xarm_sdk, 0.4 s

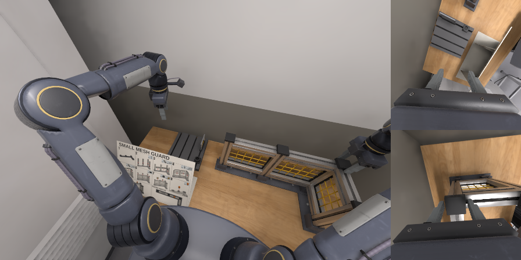R 508 -491 301, 0 1 -100, -100 0 0, 57. L 475 311 401, 0 0 -100, -95 -32 0, 60. Base. Camera 48 24 838, 63 20 -75, 31 -95 0
right.set_servo_cartesian([507.8, -490.7, 300.9, -179.8, 0.7, -89.8])
right.set_gripper_position(439)
left.set_servo_cartesian([475.1, 310.7, 401.3, -179.9, 0.1, -71.3])
left.set_gripper_position(462)
base.move(0.0, 0.0, 0.0)

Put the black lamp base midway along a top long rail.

right.set_servo_cartesian([508.2, -490.0, 308.6, -179.9, 0.7, -89.8])
right.set_gripper_position(542)
left.set_servo_cartesian([472.4, 318.5, 400.6, -180.0, 0.1, -70.1])
base.move(0.1, -0.1, 0.0)
